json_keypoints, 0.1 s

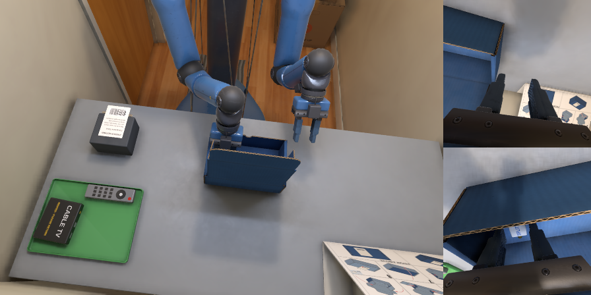R 552 3 40, 38 -3 -92, 9 100 1, 40. L 511 246 126, 64 0 -77, 0 100 0, 40. Base. Camera 906 -35 896, -41 3 -91, -2 100 5
{"right": {"points": [506.3, 7.2, 150.8, 549.7, -26.4, 40.0, 555.3, 33.2, 40.3]}, "left": {"points": [434.4, 245.8, 217.9, 511.4, 275.9, 125.8, 511.1, 215.6, 125.6]}, "base": [0.0, 0.0, 0.000]}

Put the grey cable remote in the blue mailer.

{"right": {"points": [475.7, 4.6, 187.2, 535.6, -30.7, 84.8, 541.2, 28.9, 85.1]}, "left": {"points": [433.7, 245.8, 218.2, 510.7, 275.8, 126.2, 510.5, 215.6, 126.0]}, "base": [0.0, 0.2, 0.000]}
